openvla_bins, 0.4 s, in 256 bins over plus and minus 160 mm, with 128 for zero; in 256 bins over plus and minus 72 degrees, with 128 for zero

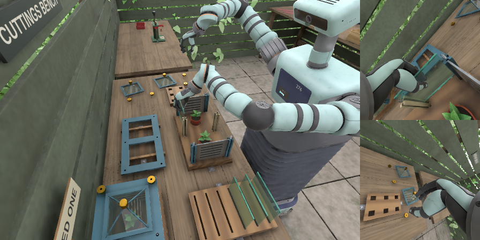R 39 -358 951, 0 72 69, -84 -37 40, 29, tips 13 19 104, 20 60 105, 6 60 105. L 5 -54 853, -2 73 68, 98 -12 16, 0, tips 13 -33 104, 20 -46 105, 6 -45 105. Base. Camera 690, -1 -72 -69

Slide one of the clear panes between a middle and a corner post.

128 128 128 128 128 128 91 128 128 128 128 128 128 128 128 128 128 144 143 128 128 128 0 128 128 128 128 128 128 128 128 128 128 128 128
